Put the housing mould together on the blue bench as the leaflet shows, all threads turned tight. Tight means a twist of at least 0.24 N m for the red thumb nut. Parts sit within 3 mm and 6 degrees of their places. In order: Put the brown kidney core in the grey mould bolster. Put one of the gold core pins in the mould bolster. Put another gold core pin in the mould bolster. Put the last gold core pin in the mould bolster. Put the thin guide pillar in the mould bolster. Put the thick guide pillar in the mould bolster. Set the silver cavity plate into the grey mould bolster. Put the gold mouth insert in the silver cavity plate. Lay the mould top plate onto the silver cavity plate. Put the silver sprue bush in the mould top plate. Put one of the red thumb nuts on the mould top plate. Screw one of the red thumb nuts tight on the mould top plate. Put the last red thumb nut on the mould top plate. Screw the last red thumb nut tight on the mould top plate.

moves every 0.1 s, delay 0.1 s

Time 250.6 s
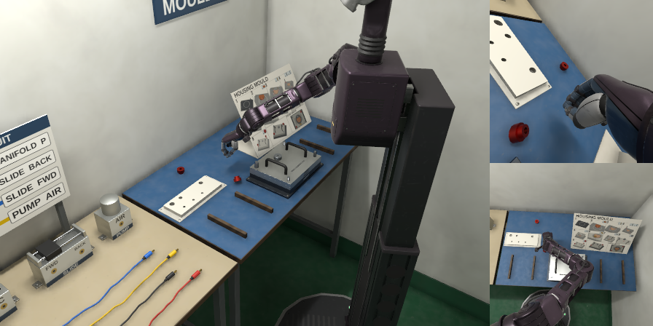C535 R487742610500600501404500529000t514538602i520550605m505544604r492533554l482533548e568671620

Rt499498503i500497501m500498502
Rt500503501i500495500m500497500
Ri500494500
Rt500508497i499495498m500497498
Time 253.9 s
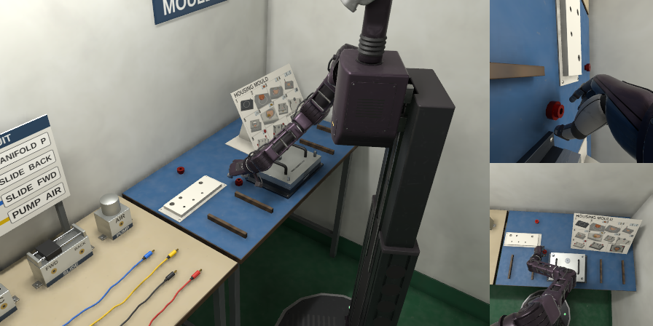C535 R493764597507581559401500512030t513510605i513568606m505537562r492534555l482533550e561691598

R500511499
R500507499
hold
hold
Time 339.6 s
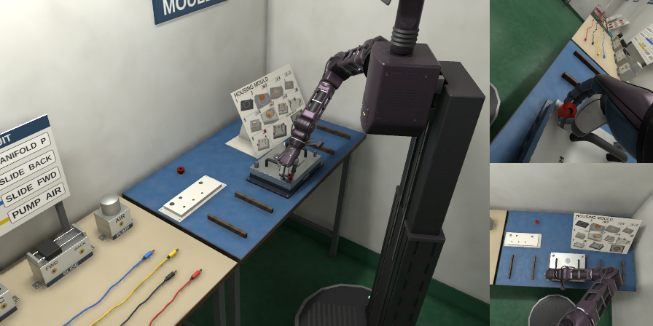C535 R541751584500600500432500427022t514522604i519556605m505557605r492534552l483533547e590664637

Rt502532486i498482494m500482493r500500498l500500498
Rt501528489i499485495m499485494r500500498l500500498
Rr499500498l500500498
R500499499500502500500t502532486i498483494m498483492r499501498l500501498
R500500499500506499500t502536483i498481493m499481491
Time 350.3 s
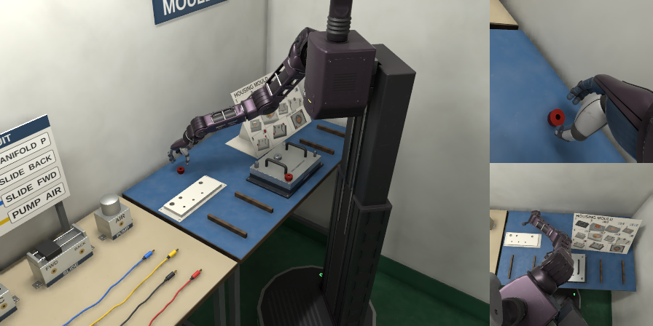C535 R433756616500600500407500537046t513509604i520569605m505569605r492534555l482533550e518691621

R500513501
R500516501
R501517500
R501515500
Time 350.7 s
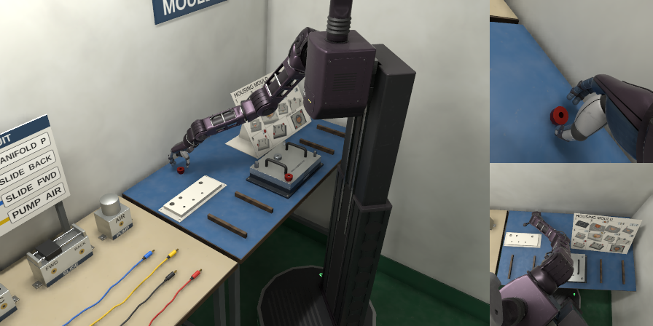C535 R433762617500600500407500537046t513509604i520569605m505569605r492534555l482533550e516691618

R501510500
R501507499
hold
hold
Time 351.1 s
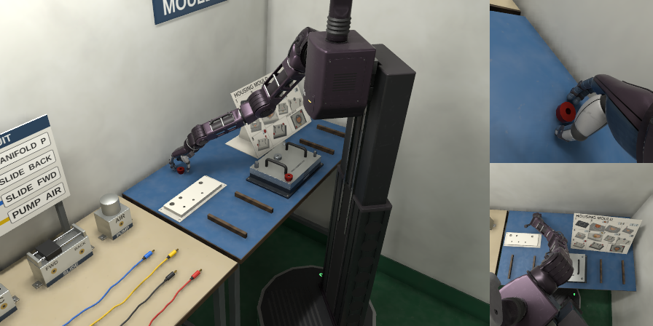C535 R433766617500600500407500537046t513509604i520569605m505569605r492534555l482533550e515691615

hold
hold
Rt500506500i500495500m501495500
hold
Ri500495500m500495500
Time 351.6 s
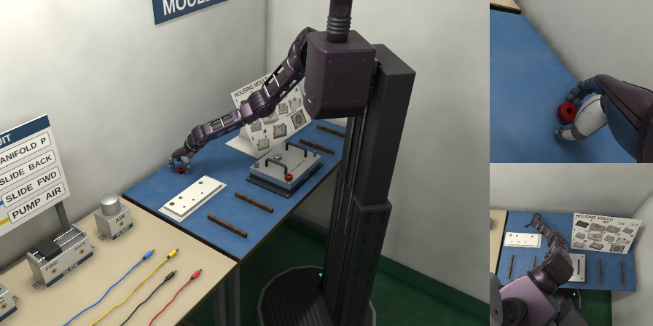C535 R433766617500600500407500537039t513513604i520565605m506565605r492534555l482533550e515691615

Rt500504500i500495500m500495500
Rt500504500i500495500m500495500
Ri500496500m500495500
Rt500503500i500496500m500495500
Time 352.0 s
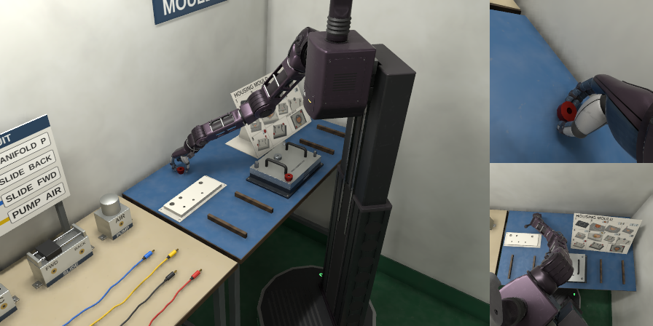C535 R433766617500600500407500537029t513517604i520560605m505559605r492534555l482533550e515691615

Rt500503500i500496500m500495500
Rt500499500i500495500m500497500
Rt500508499i500497500m500496499
Rt502525493i499490497m499489495r500500498l500500499
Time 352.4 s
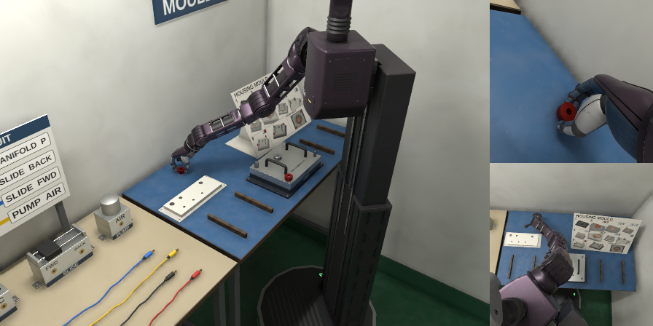C535 R433766617500600500407500537026t513517604i520556606m505556606r492534555l482533550e515691615

Rt505539483i498483493m499483491l500500498
Rt505541480i497481492m499481490r500500497
R501496499500499500500t504535485i497483494m499482492l501500498
R501491498500498500500t503530488i497486495m499484493r500500498l501500498
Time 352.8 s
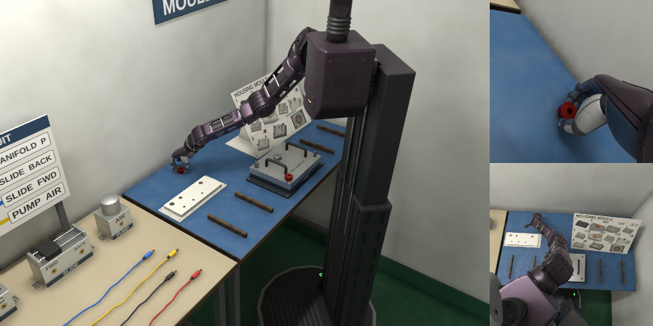C535 R433766617500600500407500537022t513521604i520556605m504556605r492534553l482533547e515691616

R501484498500495500500r500500498
R502479496501491500500i498485495r500500498l500500498
R504475494500486500500
R506474491500482500500t503534485i499483494m501482492r500500498l500500498e508491529
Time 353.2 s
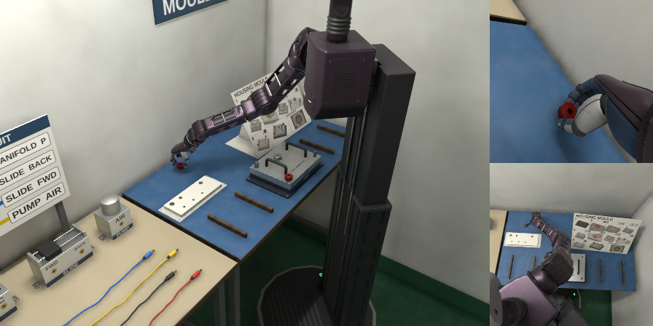C535 R434758615500600501403500525022t513521604i519556605m503556605r492534551l482533545e519691622

R507474488500480500500t504537482i498481493m501481491r500500498
R510477485500480499500t504540479i497479492m500479490r500500498l500501499
R512481481499480499500i497479492r500501498l500501499
R513485478499480500500
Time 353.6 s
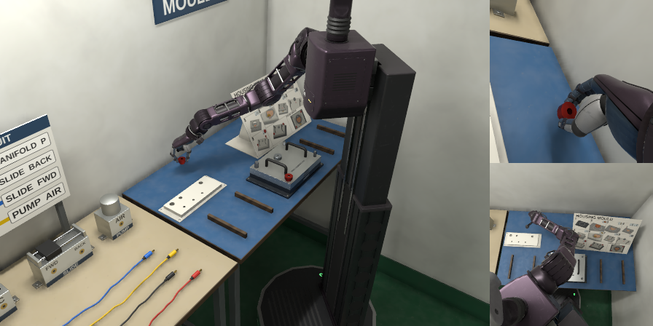C535 R437749610500600501400500498022t511520604i520555605m510556605r492534548l482534544e521686633

R513489476500479500500t507541478i497481492l500501499
R514493475500480500500t511541479i495483493m494478489r499501499
R515496474500480500500t514540479m494477488
R516498473499480500500
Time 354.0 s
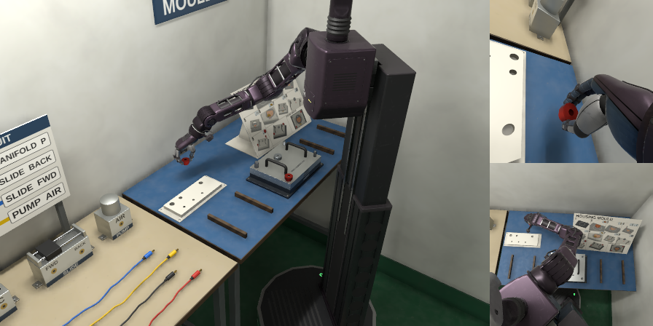C535 R443746600500600501405500470022t510521604i519555605m503556606r491535547l482535543e522684637

R515498474499480499500t509537482i499482493m502480490r500501500
R515497474500480499500t504540479i499479491m502480490
R514496476500481500500t501540479
R513496479500484500500
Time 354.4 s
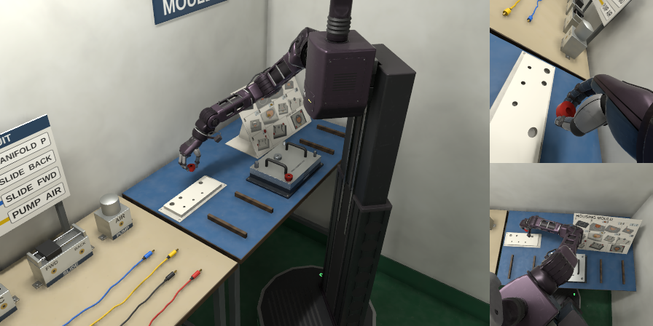C535 R449745590500600501417500444021t517521604i520555605m502554605r492536547l482535543e521682638

R509496484500488500500t500540479
R506497489500492500500t497534483i497484494m504482491
R503498494t497537480i497482493m504480489
R501499497499499499500t494531486i498485495m504483492r500500499
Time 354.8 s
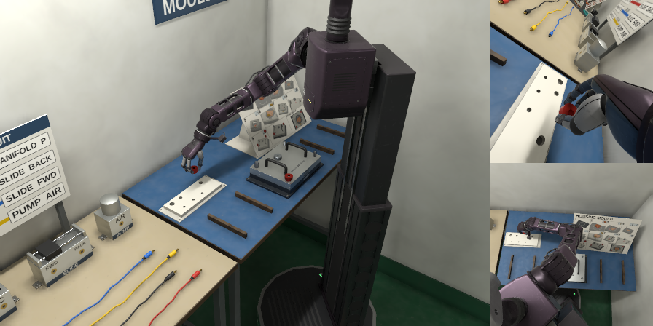C535 R451744585499600501424500435018t519523604i520554605m503555605r492536547l482535543e520681639

R501499499t493526489i498487495m502484492
Rt494526489i497488496
Rm500480491 B499500499
B494498492
